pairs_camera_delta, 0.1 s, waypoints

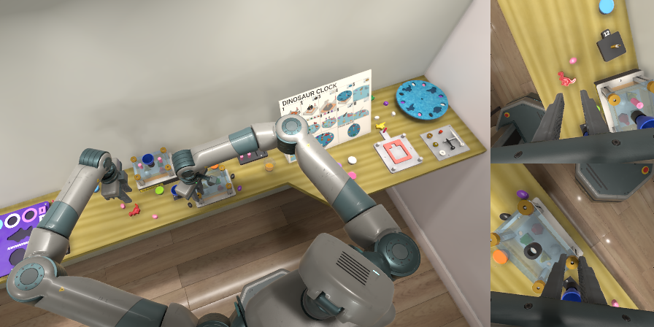R -178 121 1192, 3 47 88, -46 79 -40, 22. L -429 115 1145, 3 47 88, -16 -87 46, 31. Base. Camera 2041, -3 -47 -88

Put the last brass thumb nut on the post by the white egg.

R: position x=+0 y=+0 z=+1 rotation rx=+1.1 ry=+18.5 rz=+34.9 grip=-22 | L: position x=+0 y=-1 z=+0 rotation rx=-0.3 ry=+0.5 rz=+0.6 | base forward=+0 left=+0 turn_left=+0.0
